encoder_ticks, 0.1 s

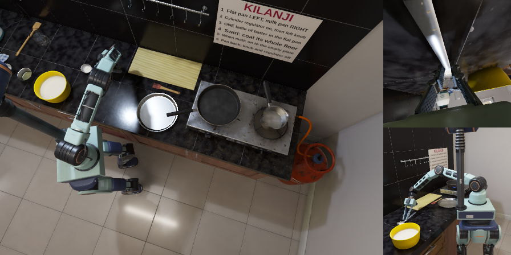R joints -57 73 23 61 24 59 -115, 68 636 850, -68 15 -72, -22 -97 0, 19. Torso joints 393. Base. Camera 542 -305 2244, 5 28 -96, 98 -18 0
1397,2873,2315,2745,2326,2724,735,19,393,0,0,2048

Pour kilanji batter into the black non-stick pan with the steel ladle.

1365,2819,2287,2776,2304,2704,783,0,393,0,0,2048
